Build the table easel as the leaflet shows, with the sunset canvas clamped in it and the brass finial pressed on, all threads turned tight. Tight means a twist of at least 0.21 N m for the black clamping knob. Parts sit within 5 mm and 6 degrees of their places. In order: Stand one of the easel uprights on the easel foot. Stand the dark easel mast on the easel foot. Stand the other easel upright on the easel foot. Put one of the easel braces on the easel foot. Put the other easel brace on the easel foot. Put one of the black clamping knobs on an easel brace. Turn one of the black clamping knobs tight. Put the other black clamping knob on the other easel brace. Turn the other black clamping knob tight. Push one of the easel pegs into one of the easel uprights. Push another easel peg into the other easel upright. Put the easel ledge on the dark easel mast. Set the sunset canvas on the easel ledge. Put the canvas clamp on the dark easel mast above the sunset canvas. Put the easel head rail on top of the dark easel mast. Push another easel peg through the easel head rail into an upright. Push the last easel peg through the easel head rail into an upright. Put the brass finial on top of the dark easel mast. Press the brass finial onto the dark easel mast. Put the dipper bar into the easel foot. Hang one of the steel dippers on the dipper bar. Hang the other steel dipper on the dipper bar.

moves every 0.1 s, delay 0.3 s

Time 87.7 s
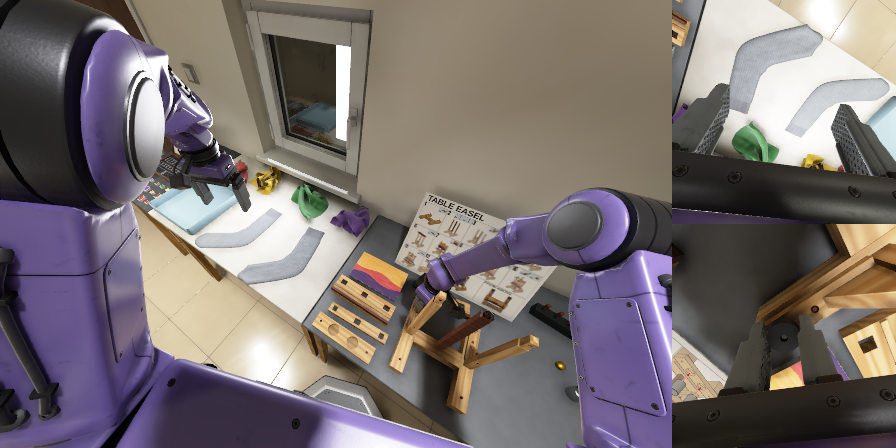C550 R570684317500600500417500444028e577551286 L433600347500600500403500523094e464512276

R500501500500434501500
R501500500500431501500
R500500500501431500500e519505495
R500500500501431500500
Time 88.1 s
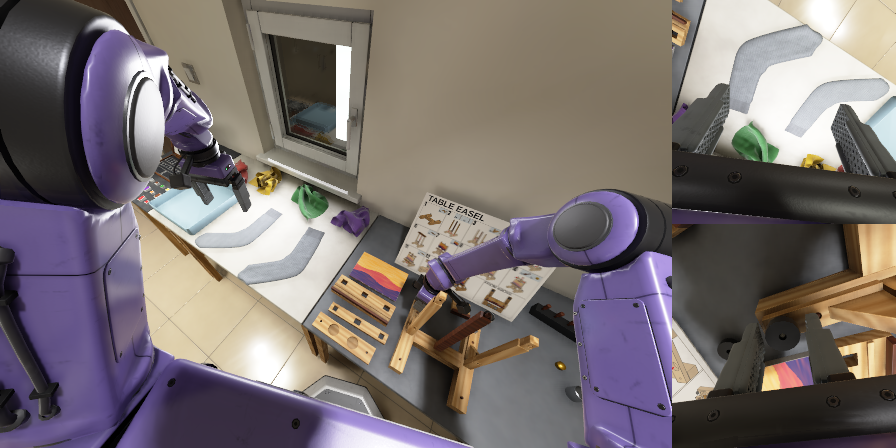C550 R570684317499600500454500411039e581553285 L433600347500600500403500523094e464512276

R499500500501431500500e517506495
R500500500500431500500
R500500500501432500500
R501500500501432500500e512506496
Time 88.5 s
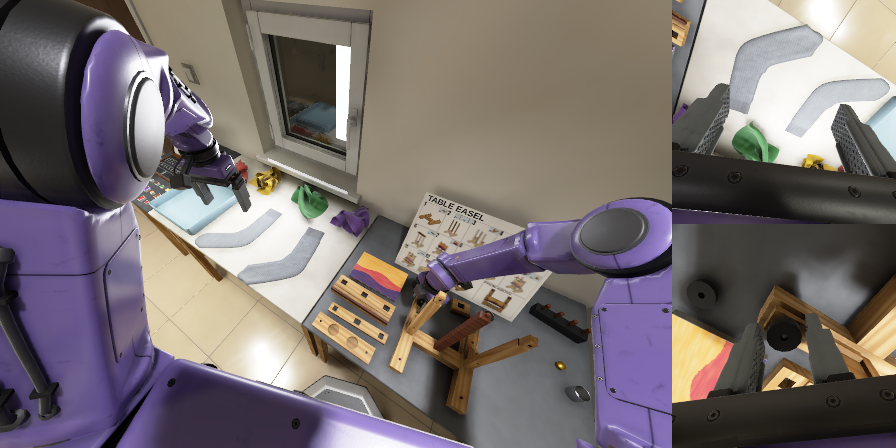C550 R570684317499600500540500408039e588555283 L433600347500600500403500523094e464512276

R500500500501431500500
R499500500501431500500
R500500500500431500500
R500500500500431500500e509504496
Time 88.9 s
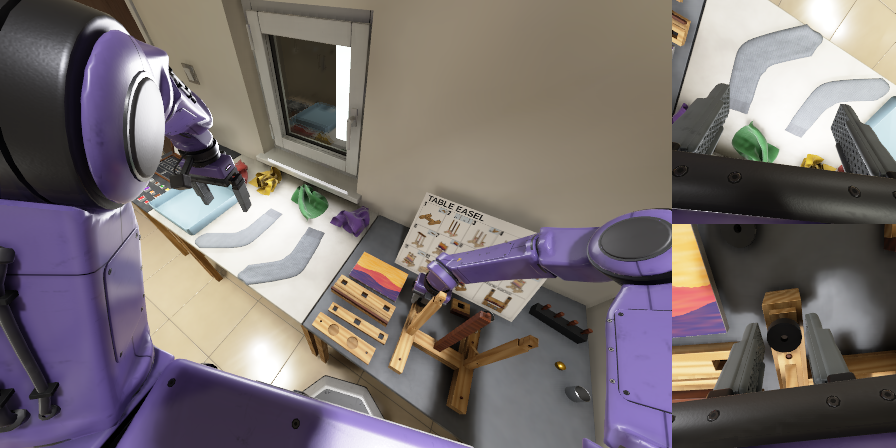C550 R569684317499600500596501473039e593557282 L433600347500600500403500523094e463512276

R501500500500431500500
R500500500501431500500
R500500500501431500500
R499500499501431500500e505504498
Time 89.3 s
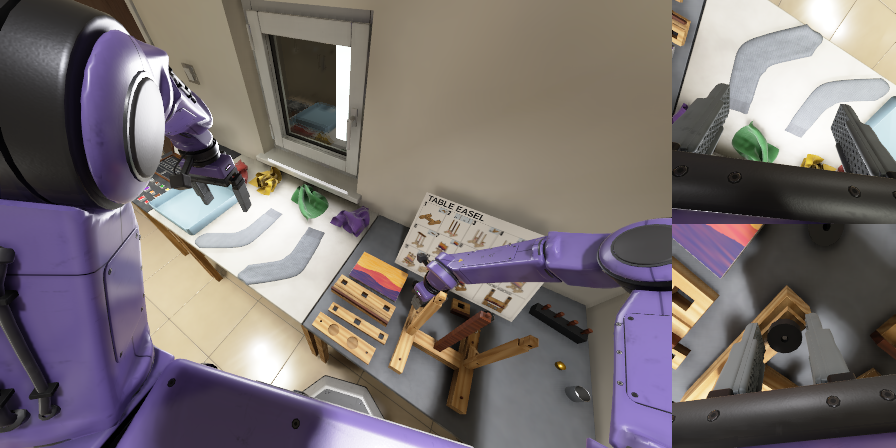C550 R570684317499600500581501558039e597559280 L433600347500600500403500523094e464512276

R500500499500431500500
R500500500500431500500
R500500500500431500500e504503498
R500499500501435500500
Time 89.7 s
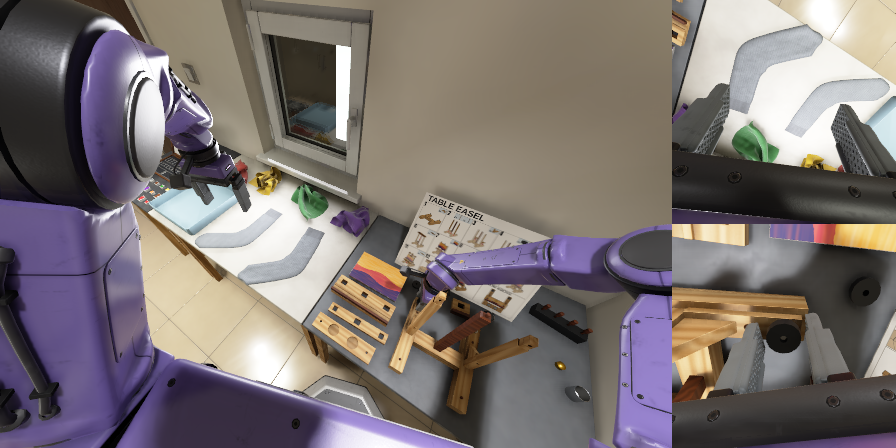C550 R570685317500600500495500600039e600561279 L433600347500600500403500523094e464512276

R500499500500456500500
R500500500500479500500
R500500500
hold
